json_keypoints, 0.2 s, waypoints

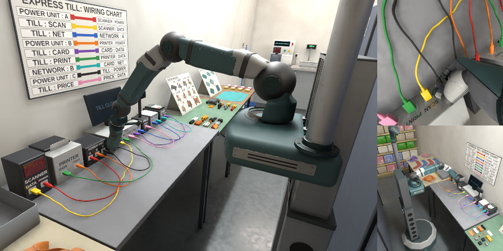R 720 -76 832, 47 -59 -66, -2 74 -67, 0, tips 20 37 105, 19 56 109, 7 45 62. Base. Camera 22 709 1343, 36 -86 -36, -91 -40 5
{"arm": {"points": [664.4, -5.9, 911.8, 720.5, -83.8, 839.1, 720.2, -68.9, 825.7], "thumb": [20.4, 36.9, 105.2], "index": [18.6, 56.5, 108.8], "middle": [6.7, 45.0, 62.1]}, "base": [0.0, 0.0, 0.000]}

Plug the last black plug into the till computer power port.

{"arm": {"points": [669.8, -5.9, 916.7, 726.5, -83.7, 844.4, 726.3, -68.9, 831.0], "thumb": [22.0, 63.2, 84.7], "index": [25.8, 29.1, 84.6], "middle": [6.7, 44.9, 62.1]}, "base": [-0.1, 0.0, 0.000]}
